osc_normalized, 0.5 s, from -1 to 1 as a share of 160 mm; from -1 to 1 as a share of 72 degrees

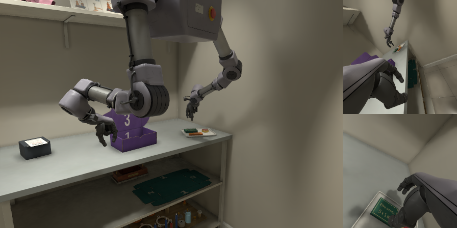R 323 -613 108, 0 0 -100, 72 -69 0, 65, tips 15 7 124, 24 87 125, 5 87 125, -11 40 66, -27 37 60. L 258 148 159, 1 -17 -99, -7 98 -17, 14, tips 15 -26 124, 22 -67 125, 5 -44 74, -11 -40 66, -27 -38 60. Base. Camera -467 721 461, 57 -80 -21, -81 -58 0

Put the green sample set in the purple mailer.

[-0.032, -0.024, -0.286, 0.000, 0.000, 0.007, -0.38, 0.000, -0.006, 0.000, 0.000, 0.000, 0.000, 0.000, 0.000, 0.000, 0.000, 0.000, 0.000, 0.000, 0.000, 0.000, 0.000, 0.000, 0.000, 0.000, 0.000, 0.000, 0.70, 0.000, 0.000, 0.000, 0.000, 0.000, 0.000, 0.000, 0.000, 0.000, 0.000, 0.000, 0.000, 0.000, 0.000, 0.000, 0.000, 0.000, 0.000]
